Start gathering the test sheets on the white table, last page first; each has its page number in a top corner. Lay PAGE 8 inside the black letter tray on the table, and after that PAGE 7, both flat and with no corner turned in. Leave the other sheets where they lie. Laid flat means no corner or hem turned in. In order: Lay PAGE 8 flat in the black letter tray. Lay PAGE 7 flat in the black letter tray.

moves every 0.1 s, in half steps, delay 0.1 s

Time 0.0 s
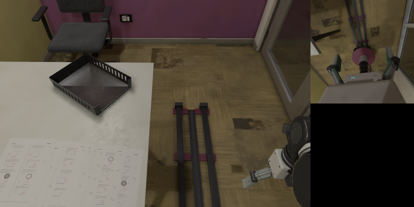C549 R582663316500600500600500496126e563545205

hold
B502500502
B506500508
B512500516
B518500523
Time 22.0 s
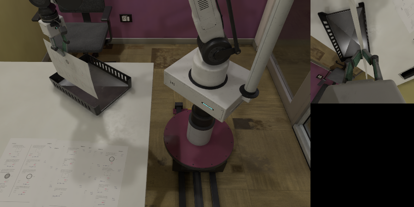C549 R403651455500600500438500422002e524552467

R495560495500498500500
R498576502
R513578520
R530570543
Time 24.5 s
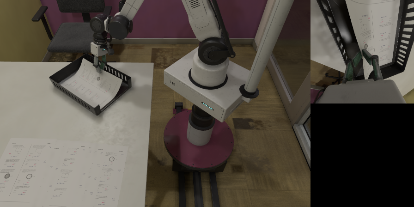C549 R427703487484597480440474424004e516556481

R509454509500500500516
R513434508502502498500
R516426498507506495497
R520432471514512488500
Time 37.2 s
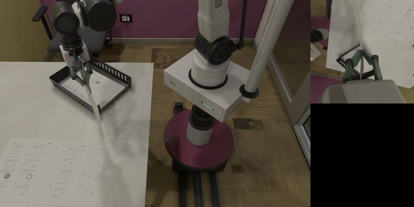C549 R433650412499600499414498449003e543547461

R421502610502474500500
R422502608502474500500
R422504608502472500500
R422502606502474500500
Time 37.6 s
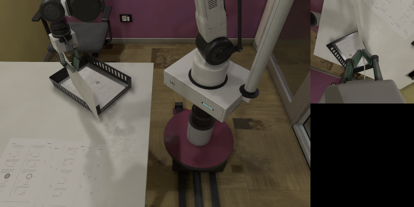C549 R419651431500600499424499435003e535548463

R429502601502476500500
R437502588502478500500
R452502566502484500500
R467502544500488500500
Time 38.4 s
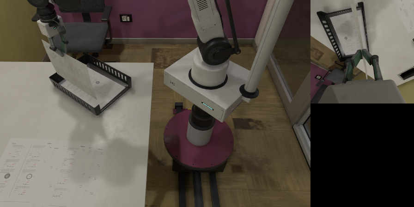C549 R402652455501600499439500421003e523553467

hold
hold
hold
hold
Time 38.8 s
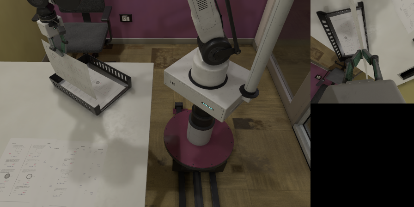C549 R402652455500600499439500421003e523553467

hold
hold
hold
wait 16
R500514498
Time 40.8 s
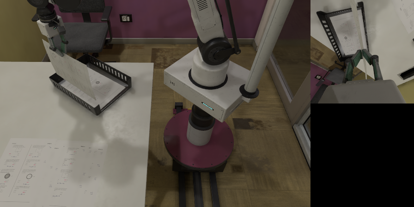C549 R402652455501600499439500421003e523553467

R500532498502500500500
R500558498
R506576503502502502500
R519578521
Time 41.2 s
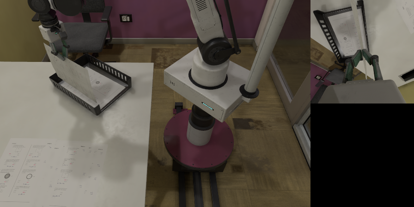C549 R402658455500600500439500421003e521553466

R534570541
R546558559
R553550568
R554548571498500502500
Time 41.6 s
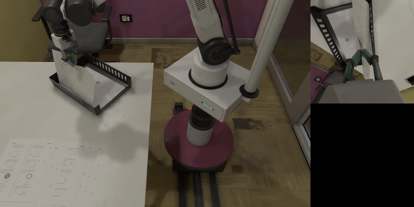C549 R408671462499600500438499422003e520554468

R554552571495500503500
R551560566491500505500
R548566562489500506500
R543568553488500510500
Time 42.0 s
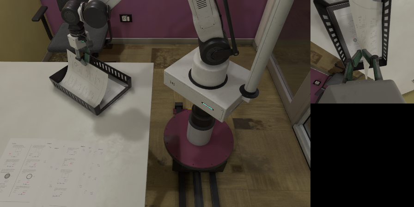C549 R417681475497600496438495422003e524552472

R536566546488500510500
R529564537486500510500
R524560530486500510500
R519556525488498510500
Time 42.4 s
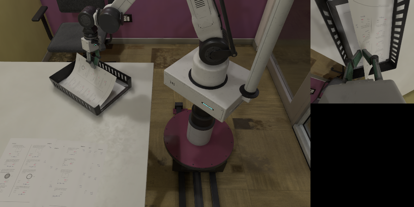C549 R424693482490599488439484423003e522553476

R515550520491500509500
R510542516491500507500
R508534511491500505500
R505520507
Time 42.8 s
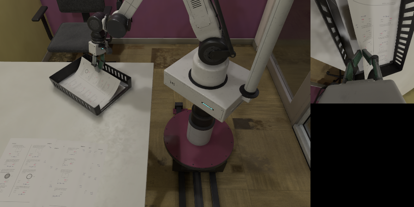C549 R426701486485597482440476424003e518555480

hold
hold
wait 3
R500502500500500500519
R502500500500500500522
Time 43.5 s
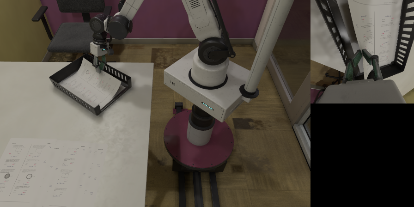C549 R427703486484597480440474424003e516556481

R504482503
R507460507500500500516
R510442512
R512432514500500500522
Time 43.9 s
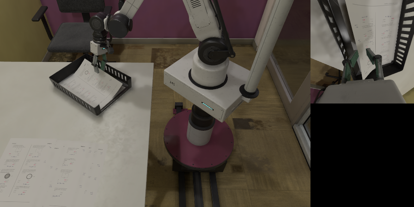C549 R427700487484597480440475424030e519555481

R510424514505500497500
R508420511511500492540
R505414507518500486540
R504410503520500485540
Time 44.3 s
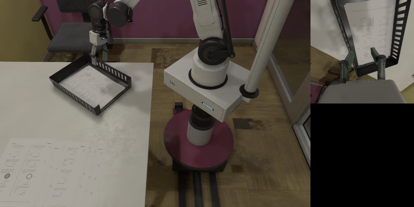C549 R429687489486598483440478423062e530550479

R504414503523500483540
R504424503520500485536
R502442500516500488500
R500460500511500492500
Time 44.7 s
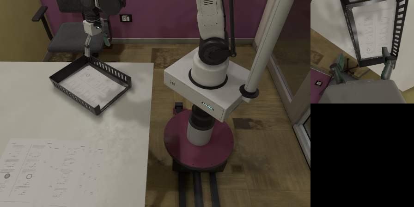C549 R430672490496600495438494422119e538547475

R500478500
hold
hold
hold
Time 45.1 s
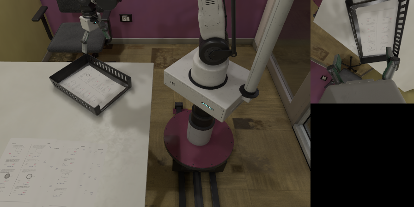C549 R430667490499600500438500421126e540547474

hold
hold
hold
hold
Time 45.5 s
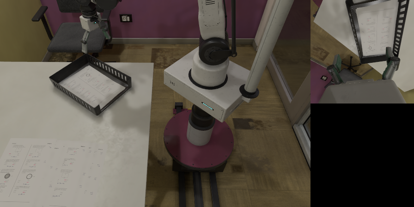C549 R430667490500600500438500421126e540547474

hold
hold
hold
hold
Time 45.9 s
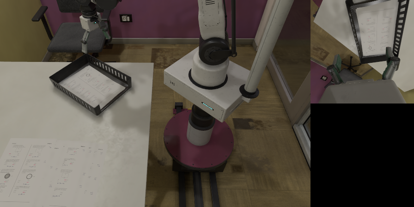C549 R430667490500600500438500421126e540547474

done
